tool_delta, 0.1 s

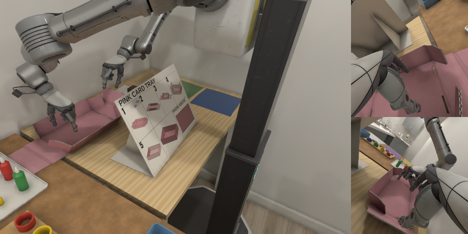R -263 484 989, -18 94 -29, -47 -34 -81, 45, tips 12 9 133, 16 94 134, 7 47 80, -11 44 71. L -407 571 769, 0 100 0, -97 1 24, 55, tips 11 -2 134, 16 -100 136, 7 -47 80, -11 -43 71. Base. Camera 630, 4 54 84, 100 -7 0

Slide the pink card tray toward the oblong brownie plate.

R502501500500500500501t499500500i500500501m500500500r500500500 L500500500500500500501t500500500i500500500m500500499r500500500 B500500500
